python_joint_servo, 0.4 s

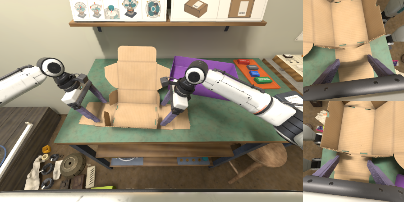R joints 56 32 -65 100 72 -83 -26, 454 -59 31, 2 33 -95, 100 -7 -1, 103. L joints 58 55 -63 92 89 -81 -61, 473 250 30, -2 -33 -94, -100 5 1, 103. Torso joints 352. Base. Head 0 52. Camera 146 0 514, 62 0 -78, 0 -100 0
right.servo_j([0.985, 0.555, -1.126, 1.744, 1.253, -1.451, -0.459])
right.gripper.move(0.103)
left.servo_j([1.004, 0.954, -1.103, 1.614, 1.549, -1.412, -1.062])
left.gripper.move(0.103)
torso.move(0.352)
base.move(0.000, 0.000, 0.000)
head.move(-0.001, 0.902)

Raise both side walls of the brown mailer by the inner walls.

right.servo_j([1.028, 0.607, -1.106, 1.807, 1.221, -1.628, 0.089])
right.gripper.move(0.063)
left.servo_j([1.056, 1.008, -1.099, 1.652, 1.437, -1.515, -0.519])
left.gripper.move(0.063)
